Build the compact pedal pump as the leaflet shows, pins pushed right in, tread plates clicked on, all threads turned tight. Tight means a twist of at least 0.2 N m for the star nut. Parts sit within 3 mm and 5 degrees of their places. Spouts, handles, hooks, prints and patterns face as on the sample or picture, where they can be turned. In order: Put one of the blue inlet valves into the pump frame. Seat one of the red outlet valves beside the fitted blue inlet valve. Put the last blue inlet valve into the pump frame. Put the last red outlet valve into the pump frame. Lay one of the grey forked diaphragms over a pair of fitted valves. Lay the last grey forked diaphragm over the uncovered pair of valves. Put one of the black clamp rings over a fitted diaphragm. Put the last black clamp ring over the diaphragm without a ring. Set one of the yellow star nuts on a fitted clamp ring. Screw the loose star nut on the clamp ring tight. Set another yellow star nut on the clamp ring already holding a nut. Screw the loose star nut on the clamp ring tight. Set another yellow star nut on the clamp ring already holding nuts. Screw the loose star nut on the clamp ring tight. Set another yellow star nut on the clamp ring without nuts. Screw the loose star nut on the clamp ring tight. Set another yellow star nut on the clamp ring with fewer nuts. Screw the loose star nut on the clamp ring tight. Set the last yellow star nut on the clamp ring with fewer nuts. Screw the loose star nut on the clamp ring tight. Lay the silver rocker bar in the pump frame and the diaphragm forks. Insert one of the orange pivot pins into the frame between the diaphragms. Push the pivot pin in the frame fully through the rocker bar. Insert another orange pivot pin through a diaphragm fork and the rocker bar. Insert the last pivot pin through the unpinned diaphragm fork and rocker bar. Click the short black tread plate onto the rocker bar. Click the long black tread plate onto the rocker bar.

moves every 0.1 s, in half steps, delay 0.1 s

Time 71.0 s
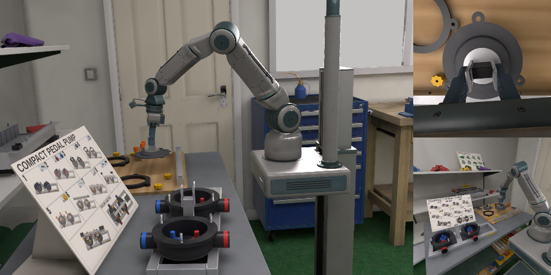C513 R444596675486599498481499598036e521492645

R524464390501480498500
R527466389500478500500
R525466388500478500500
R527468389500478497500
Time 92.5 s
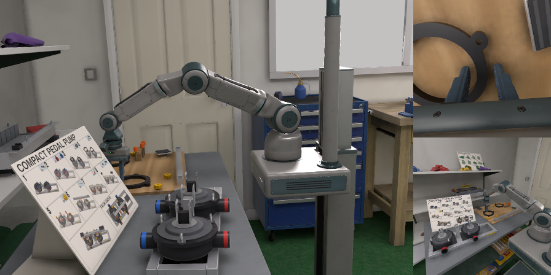C513 R411625648501600500401501511033e490528642

hold
R500500500500500500467
hold
hold
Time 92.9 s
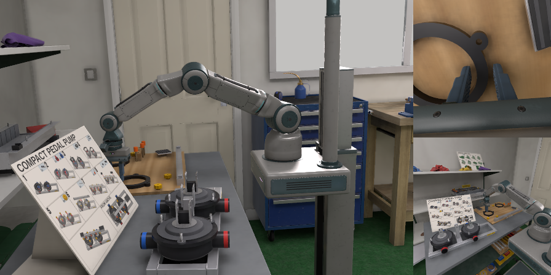C513 R411625648501600500401501511016e490528642

hold
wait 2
R500484500
R501464498
R502436497500504500500
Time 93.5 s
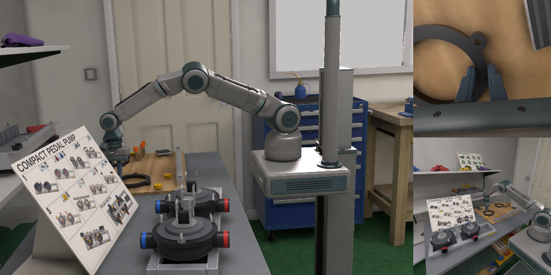C513 R411622648500600500401500511015e491527642

R505418494500508500500
R509404484500512500500
R515398471501514498500
R524398455501516498500e538456474
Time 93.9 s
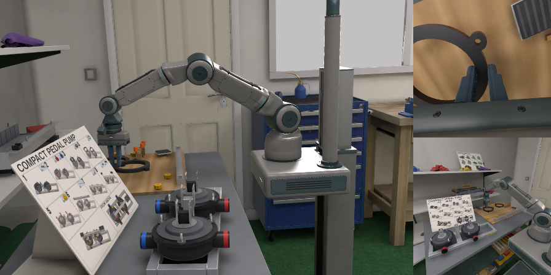C513 R413604645500600500402500519015e497518641

R529408442498518499500e540458468
R536420430498518499500
R539430422500518500500
R544440416501518498500
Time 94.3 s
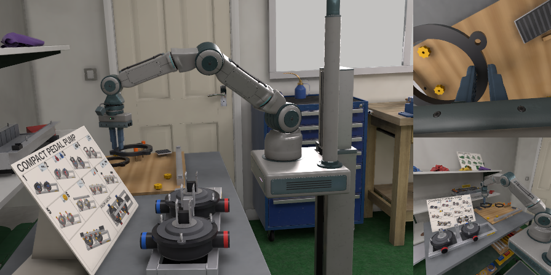C513 R420587631500600500405500531015e506509634

R548448411501520498500
R549458406500520500500
R548466404498520499500
R550472402498520499500
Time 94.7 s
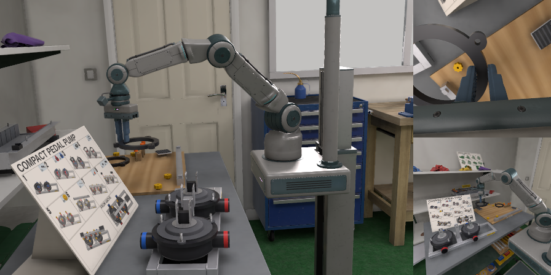C513 R429578612500600500410500545015e515504627

R550478402498522499500
R552482399500522500500e537496455
R552486399500522500500e535502454
R552490399500520500500e531504456
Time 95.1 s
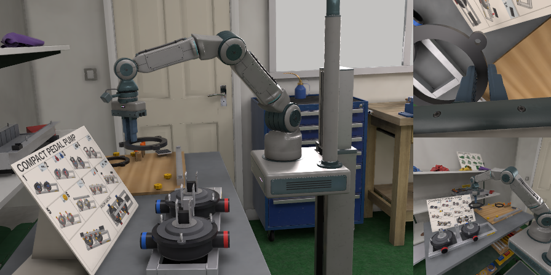C513 R440574591500600500419500558015e523503618

R551494400498520499500e529506459
R551496400498522499500
R552500399498522499500
R552504399500520500500
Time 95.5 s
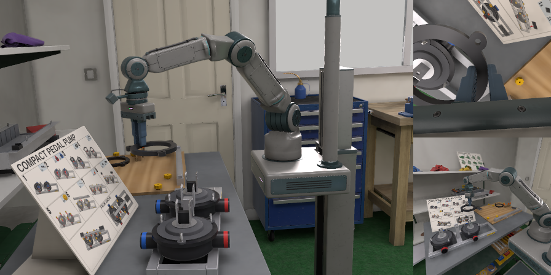C513 R450573571500600500429500570015e529505610

R552506399500520500500
R551508400498520499500
R551512400498520499500
R550516402498520499500
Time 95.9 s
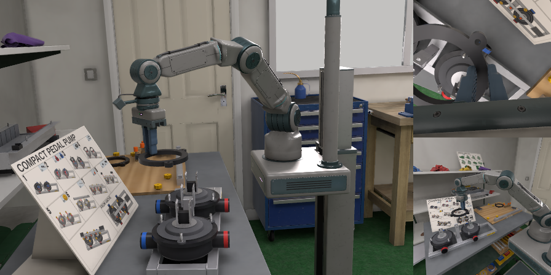C513 R461575550500600500440500580015e532510601

R551520400498520499500
R550526402498518499500
R549534406500518500500
R545548411500516500500
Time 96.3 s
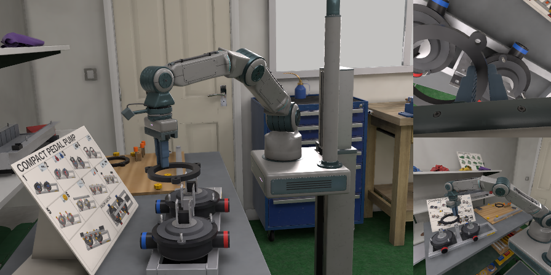C513 R471580530501600501451500587015e533521591

R541560420498516499500
R531572440498514499500
R519574462497512500500
R509560482497508500500e512526481
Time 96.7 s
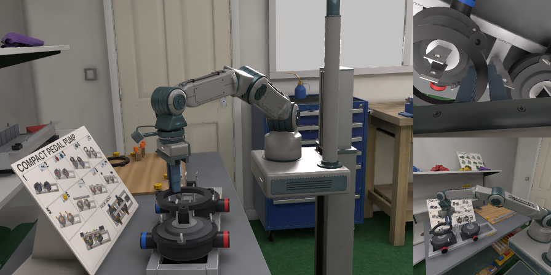C513 R477595517501600501460500592015e534532584

R505542494498506499500e510516487
R501520498500502500500e504508495
R499506502
hold
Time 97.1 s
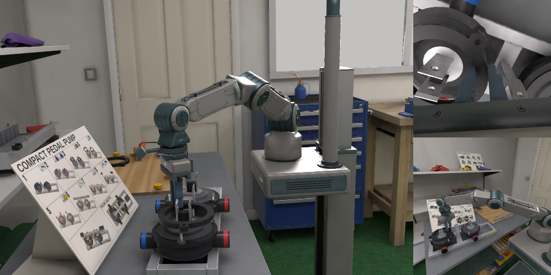C513 R478601516500600500463500593015e535535582

hold
R498502499498504499500
R497506498498506499500
R497512498500506500500
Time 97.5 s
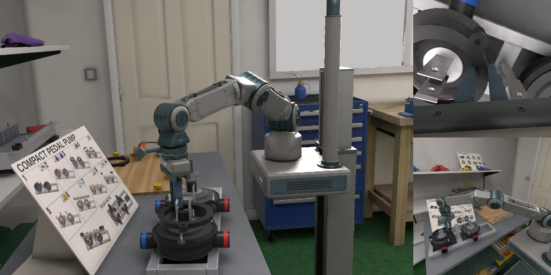C513 R477601515501600500465500594015e534535582

R498514499
R500520500
R499522502
R500520500
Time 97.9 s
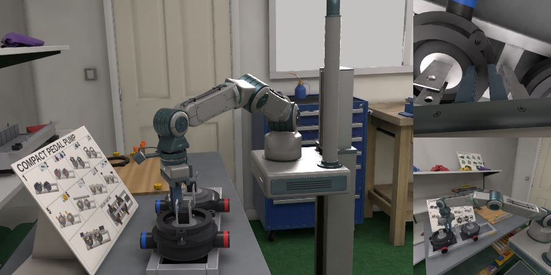C513 R477605515500600500466500594015e534537581

R500514500
R500508500
hold
hold
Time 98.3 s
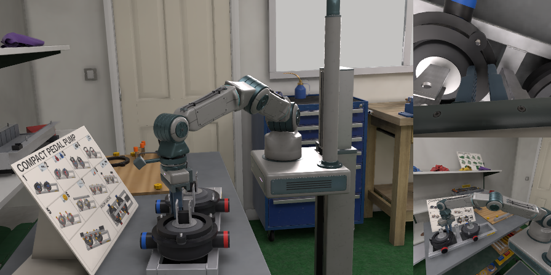C513 R477607515501600500466500594015e534538581

R500498500
hold
hold
R500498500500500500510
R500498500500500500506
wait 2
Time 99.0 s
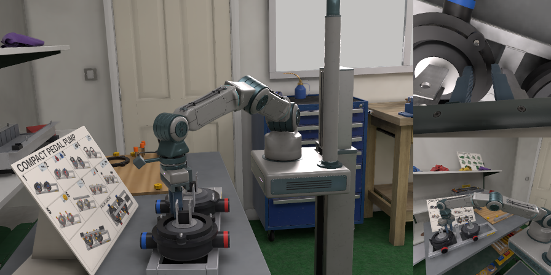C513 R477607515500600500466500594021e534538581

hold
hold
R499484502
R500464503
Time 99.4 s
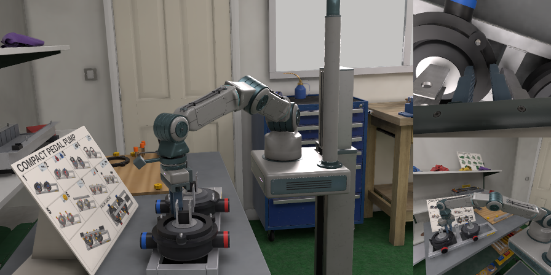C513 R477606515501600501466500594021e534538581

R499436504500498500500
R498418509500494500500
R493404520500492500500
R490396533500490500500
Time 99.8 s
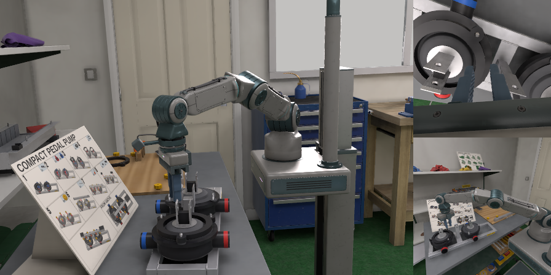C513 R477591517501600500463500593021e533532584

R485400549500490500500
R479410564500488500500
R472424579500488500500
R470434588500488500500e513430545
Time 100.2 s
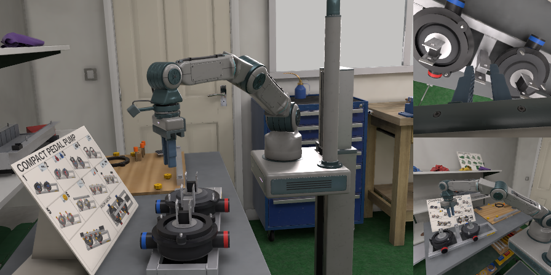C513 R472572529500600500455500589021e534519592

R467448596500488500500e515436547
R466460600500488500503
R463472605500488500500
R463480608502486501500
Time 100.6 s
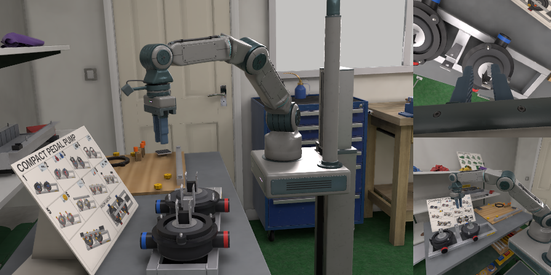C513 R465563550500600499448501585024e536506602

R463488608502486501500
R463494608503486500500
R463498608501486498500
R462502609500486500503
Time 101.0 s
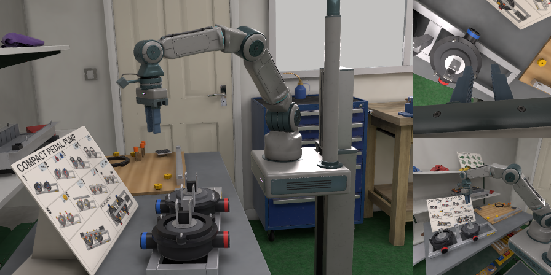C513 R458562572501600500439500579024e535498613

R463506608500486500500e494476541
R463510608502486501500e492482537
R463514608502486501500e488488536
R463516608500486500500e484490538
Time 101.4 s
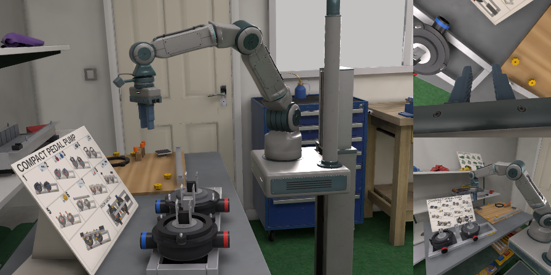C513 R450564594500600500431500573027e533494622

R463518608500486500500e480494535
R463520605500484500503
R464524606502484501500
R463524608502486501504
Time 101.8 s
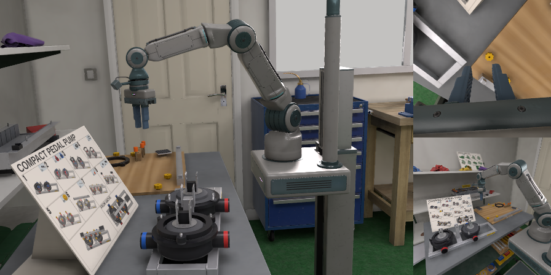C513 R443568616500600500424501565030e529493629

R464526606500486500500
R463528605500486500500
R464530603500486500500
R466532605500486500500e461518528
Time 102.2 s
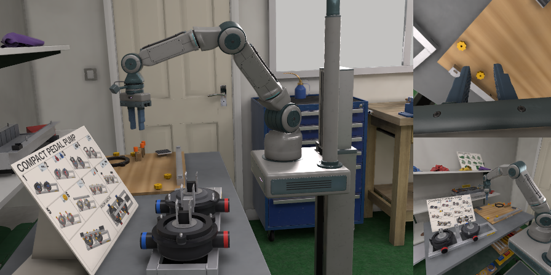C513 R436574637500600499418501557031e521495637

R466532605500486500500
R464534603502486501500
R464536603502486501500
R467538603500486500500
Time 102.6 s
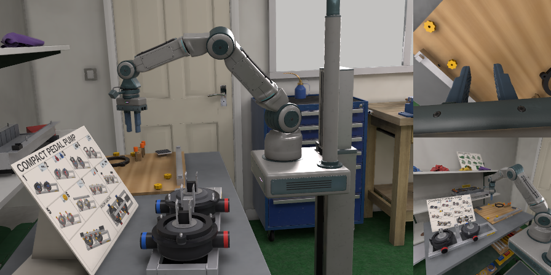C513 R429581659500600500412500548031e512500644

R465538602500486500500
R465540602500488500500
R465542602502488501500
R466542600502488501500
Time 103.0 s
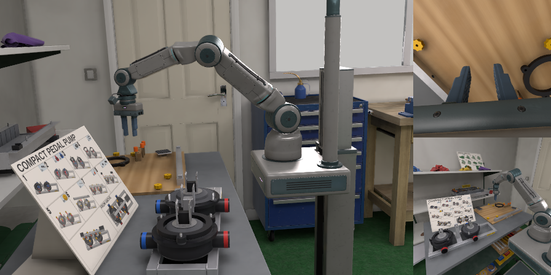C513 R421589680501600500408501540031e502507655

R468544599500488500500e456552552
R468546599499488502500e455558556
R466550597499488502500
R467550596502490501500
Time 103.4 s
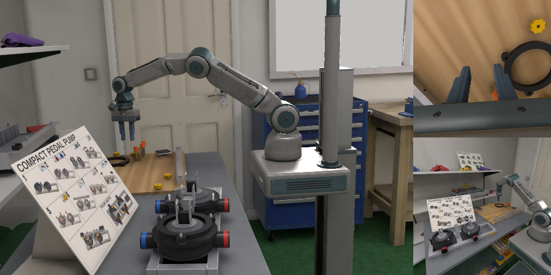C513 R415598700500600499405501531031e493519667

R472552587502492501500
R475550572502492501500
R484540551499494502500
R490530530
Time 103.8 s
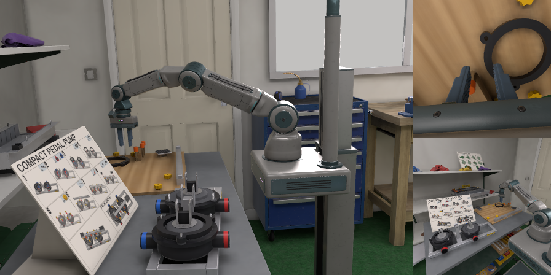C513 R410608715500600500403500526031e487533678

R496516512500498500500
R498506503
hold
hold
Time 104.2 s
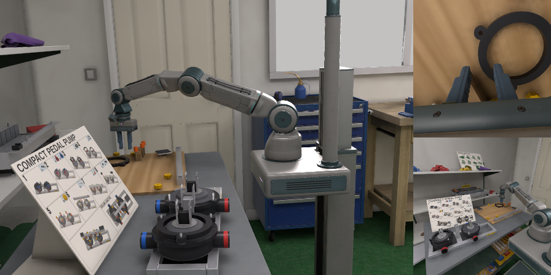C513 R409611717501600500403501525031e487535680

R500512500
R500526500
R500546500
R499554502
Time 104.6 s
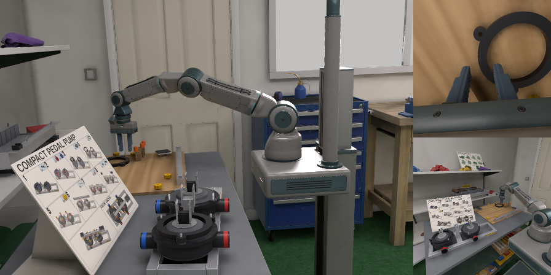C513 R409615717500600500403500525031e486537680

R500552500
R500540500
R501526498
R500518500
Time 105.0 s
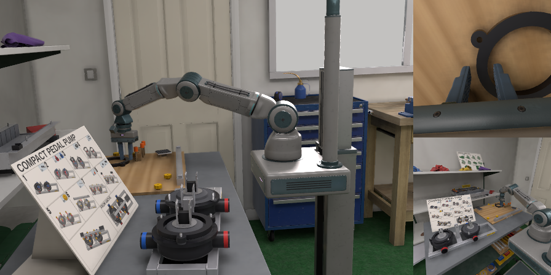C513 R409624717500600500403501525031e485541680

hold
R500502500
hold
R500500500500500500469
hold
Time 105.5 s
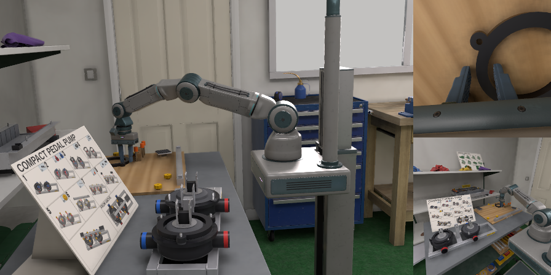C513 R409625717500600500403500525031e485541680

hold
hold
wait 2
R500482500
R501460498
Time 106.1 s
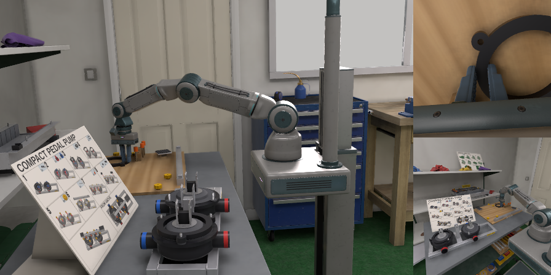C513 R409625717501600500403501525015e485541680

R504432495502498501500
R509414484e516446479
R519400469500498500500e524430465
R526398452499496502500
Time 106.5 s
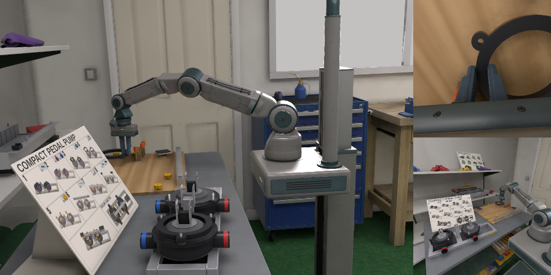C513 R410611715500600500403500524015e488531676

R536404440
R541412430500496500500
R544422423501496498500
R548428418501496498500
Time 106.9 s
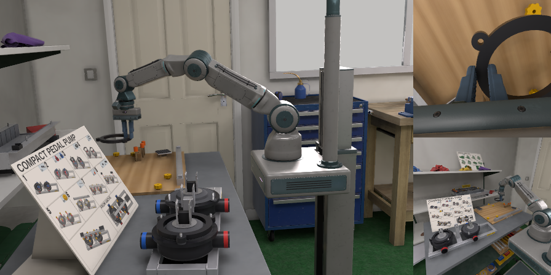C513 R417592702500600500402500521015e498513666

R550434415500496500500
R551436413500496500500
R552442409500496500500
R553446407500496500500e566448453
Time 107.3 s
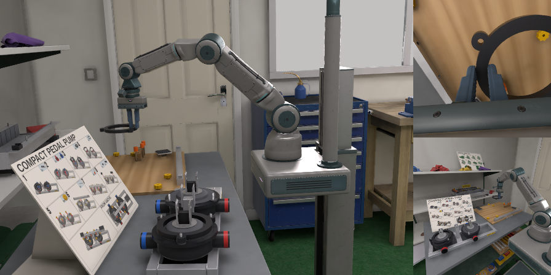C513 R428579685500600500402500519015e511499657

R554452406500496500500
R554456406500494500500
R556458404
R557460402500496500500
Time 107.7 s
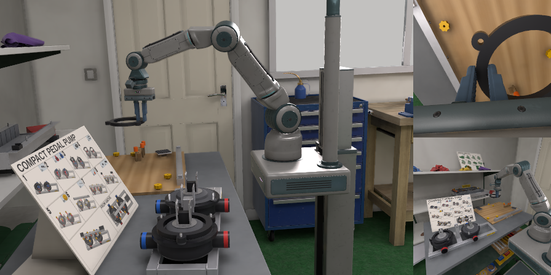C513 R439569665500600500401500515015e525490649

R558464401500496500500
R558470401500494500500
R558472401500494500500
R556474400
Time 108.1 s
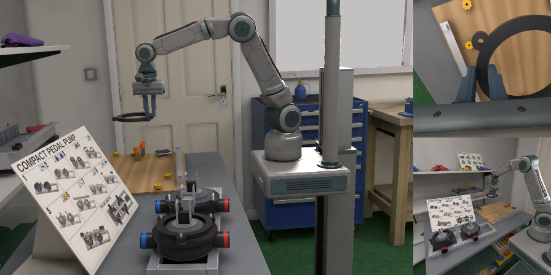C513 R451563645500600500401500512015e538484646

R556478400500496500500
R558484398498494499500
R560488398498494499500
R560490398500496500500
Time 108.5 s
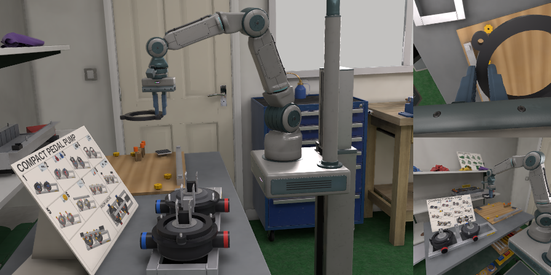C513 R463559624501600500400501509015e547481645

R560494398499496502500
R559500396499494502500
R559508396e519500475
R558512398500496500500
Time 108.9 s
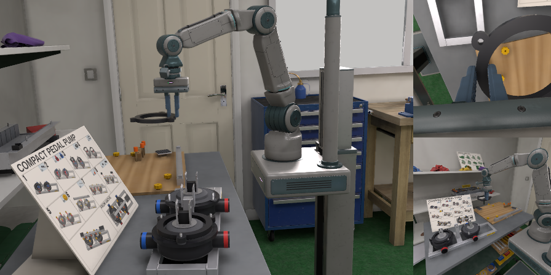C513 R475558603500600500400500505015e551480642

R559520399500496500500
R557526402500494500500
R556538404
R554548406497496500500
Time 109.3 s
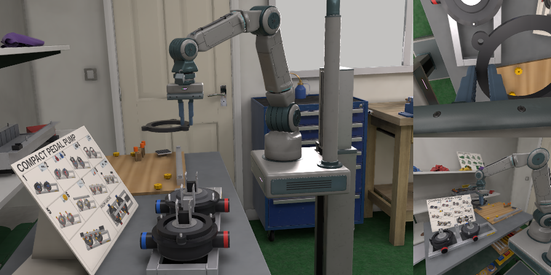C513 R487563582500600501400500502015e552482634

R550562412497496500500
R544572423500496500500
R537586435500496500500
R530596447
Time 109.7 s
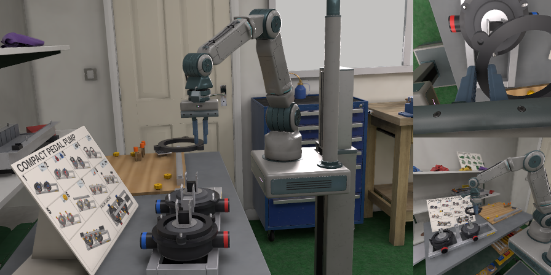C513 R497577565500600501400500500015e551486624

R522598464499496502500e489528449
R511592478e490528454
R506570489e490522467
R502546497e490514480
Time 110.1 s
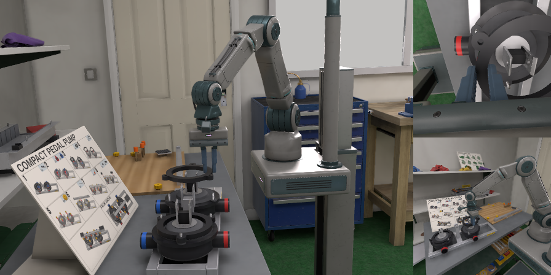C513 R501596558500600501400500498015e548492615

R500522500e494506491
Re498502496
R500500503500498500500
hold
